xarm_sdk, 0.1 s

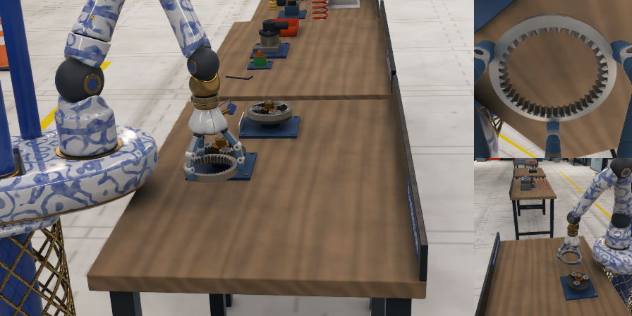R 327 -114 82, 0 0 -100, 3 -100 0, 125, tips 0 -71 148, 61 35 147, -61 36 147. Base. Camera -162 -1794 821, 29 88 -38, 94 -34 -6
arm.set_servo_cartesian([327.4, -113.9, 82.0, -179.9, 0.1, 1.8])
arm.set_gripper_position(751)
arm.move_thumb(0.0, -70.8, 147.5)
arm.move_index(61.3, 35.1, 147.2)
arm.move_middle(-61.2, 35.6, 147.0)
base.move(0.0, 0.0, 0.0)

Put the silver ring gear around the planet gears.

arm.set_servo_cartesian([345.4, -76.6, 109.8, -179.9, 0.1, 0.8])
arm.set_gripper_position(663)
arm.move_thumb(0.0, -41.2, 148.8)
arm.move_index(21.2, 11.1, 145.2)
arm.move_middle(-20.2, 11.6, 144.8)
base.move(0.1, 0.0, 0.0)
